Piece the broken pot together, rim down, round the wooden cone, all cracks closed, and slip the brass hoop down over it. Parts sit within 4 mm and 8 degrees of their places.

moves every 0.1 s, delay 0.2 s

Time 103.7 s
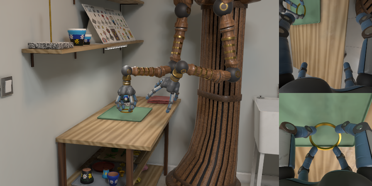C511 R476648865499600500552500415075t500453677i550498678m499548677r451499677e567576916 L537615799462579548587513548195t500610679i610500679m500390679r390500679e657575812

R501498502
R500495510
R499492520
R499487535
R497482548
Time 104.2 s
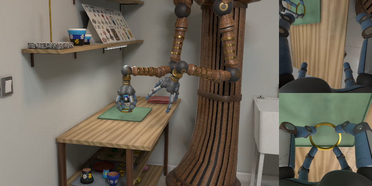C511 R475647867499600500552500415076t500453677i550498678m500548677r451499677e567576917 L537615799462579548587513548195t500610679i610500679m500390679r390500679e657575812

R496481558
R496481563
R496482564
R496483564
R496486564
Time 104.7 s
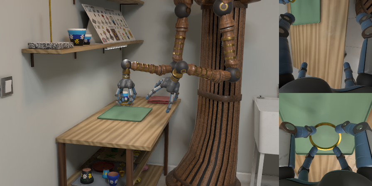C511 R474638894499600499552500415076t500453677i550498678m500548677r451499677e573577926 L537615800462579548587513548195t500610679i610500679m500390679r390500679e657575812

R496487564
R495489565
R495490566
R496492566
R496493566
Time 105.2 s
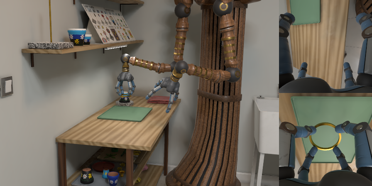C511 R471631930499600499552499415076t500453677i550498678m500548677r451499677e574577930 L537615800462579548587513548195t500610679i610500679m500390679r390500679e656575812

R495494565
R496495564
R496500561
R496504555e473494499
R497503540
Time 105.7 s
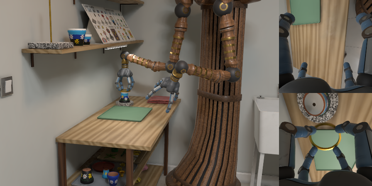C511 R469628963500600499552499415076t500453677i550498678m500548677r451499677e564576930 L537615800462579548587513548195t500610679i610500679m500390679r390500679e656575812

R498502524
R500500512
hold
hold
hold
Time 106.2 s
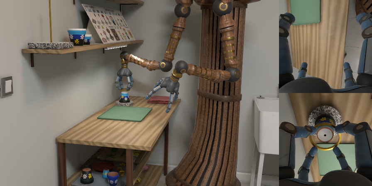C511 R467630987500600499552499415076t500453677i550498678m500548677r451499677e554573931 L537615800462579548587513548195t500610679i610500679m500390679r390500679e656575812

R501499499501500500500
hold
R500503499
R500511499501500500500
R501519499
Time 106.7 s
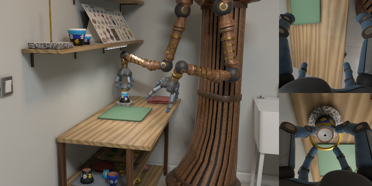C511 R467629987500600500552500414076t500453677i550498678m500548677r451499677e554574931 L537615800462579548587513548195t500610679i610500679m500390679r390500679e656575812

R501525499
R501527500
R502527500
R502523500
R501516500
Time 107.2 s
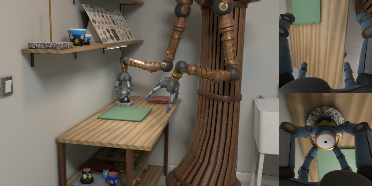C511 R467640986500600501552501415076t500453677i550498678m500548677r451499677e555574931 L537615800462579548587513548195t500610679i610500679m500390679r390500679e656575812

R501510499
R502507499
R502505500
hold
hold
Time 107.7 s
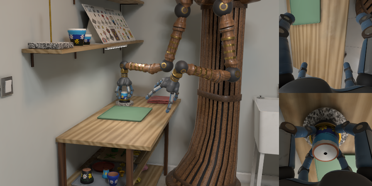C511 R467651986500600501552501415076t500452677i550498678m500548677r451499677e556574932 L537615800462579548587513548195t500610679i610500679m500390679r390500679e656575812

Rt500518493m500472488r530501488
Rt500511496i478502492m500481493r521501493
Rt500497500i496502498m500498499r503501499
Rt500488502i509502501m500511502r490501502
Rt500486502i512502501m500514502r487501502
Rt500487502m500514502r486502502
Rt500495500i505500500m500506500r493501500
